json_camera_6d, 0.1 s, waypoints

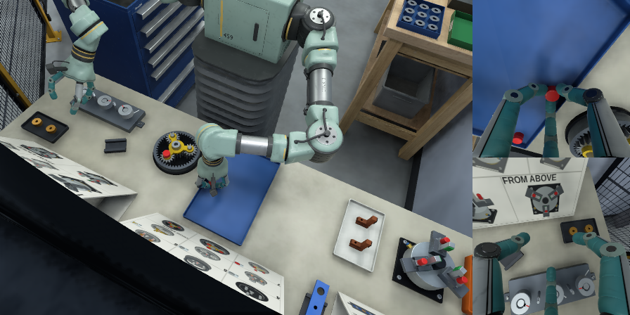R -512 -173 931, -46 77 44, -49 -64 59, 77, tips 0 -47 147, 41 23 146, -40 23 147. L -77 81 976, -7 53 85, -83 44 -34, 17, tips 0 17 146, 13 -8 146, -14 -10 146. Base. Camera 896, 7 -52 -85
{"right": {"position": [-0.512, -0.173, 0.931], "rotation": [-0.735, -0.052, -0.676, -0.495, -0.640, 0.588], "gripper": 0.077, "thumb": [0.000, -0.047, 0.147], "index": [0.041, 0.023, 0.146], "middle": [-0.040, 0.023, 0.147]}, "left": {"position": [-0.077, 0.081, 0.976], "rotation": [0.555, 0.727, -0.404, -0.829, 0.441, -0.344], "gripper": 0.017, "thumb": [0.000, 0.017, 0.146], "index": [0.013, -0.008, 0.146], "middle": [-0.014, -0.010, 0.146]}, "base": [0.000, 0.000, 0.000]}

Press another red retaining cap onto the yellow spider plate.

{"right": {"position": [-0.512, -0.173, 0.931], "rotation": [-0.735, -0.043, -0.677, -0.497, -0.645, 0.581], "gripper": 0.077, "thumb": [0.000, -0.047, 0.147], "index": [0.040, 0.023, 0.146], "middle": [-0.040, 0.023, 0.146]}, "left": {"position": [-0.077, 0.079, 0.973], "rotation": [0.555, 0.731, -0.398, -0.829, 0.444, -0.341], "gripper": 0.002, "thumb": [0.000, -0.003, 0.134], "index": [-0.010, 0.006, 0.130], "middle": [0.010, 0.006, 0.129]}, "base": [0.000, 0.000, -0.001]}
